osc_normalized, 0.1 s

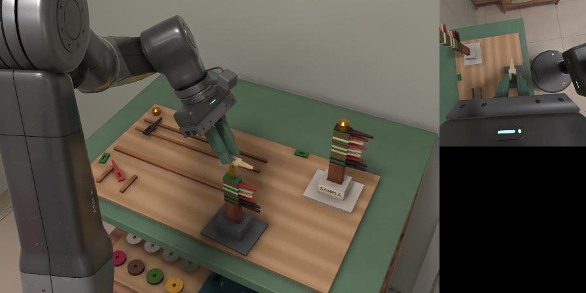R 472 -79 1044, -12 -45 -88, -97 25 0, 16. Base. Camera -165 -300 1655, 70 26 -66, 31 -95 -4

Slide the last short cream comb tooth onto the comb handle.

[-0.001, -0.003, -0.007, 0.000, 0.000, 0.000, 1.00, 0.000, 0.000, 0.000]
